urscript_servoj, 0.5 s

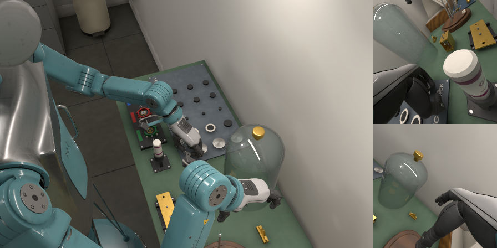R joints 36 32 -7 125 32 -109 24, 478 -284 218, 0 0 -100, 100 0 0, 96, tips 15 -12 123, 21 106 124, 4 106 125. L joints 31 20 -45 101 33 -67 -3, 450 40 9, 0 0 -100, -64 77 0, 10, tips 18 -29 106, 18 -65 108, 7 -43 74. Torso joints 324. Base. Camera 261 -584 955, 18 61 -77, 94 -33 -4
servoj([0.6263, 0.5586, -0.1252, 2.1865, 0.5630, -1.9021, 0.4275]) # right
rq_move(0) # right
set_thumb([0.015, -0.012, 0.123]) # right
set_index([0.021, 0.106, 0.124]) # right
set_middle([0.004, 0.106, 0.125]) # right
servoj([0.5349, 0.3440, -0.7808, 1.7698, 0.5791, -1.1744, -0.0469]) # left
rq_move(230) # left
set_thumb([0.018, -0.029, 0.106]) # left
set_index([0.018, -0.065, 0.108]) # left
set_middle([0.007, -0.043, 0.074]) # left
set_torso([0.324])
set_base([0.000, 0.000, 0.0000])

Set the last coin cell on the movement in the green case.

servoj([0.5176, 0.3426, -0.7854, 1.7363, 0.5745, -1.1259, -0.0653]) # left
rq_move(229) # left
set_thumb([0.018, -0.030, 0.107]) # left
set_index([0.017, -0.065, 0.108]) # left
set_middle([0.006, -0.043, 0.074]) # left
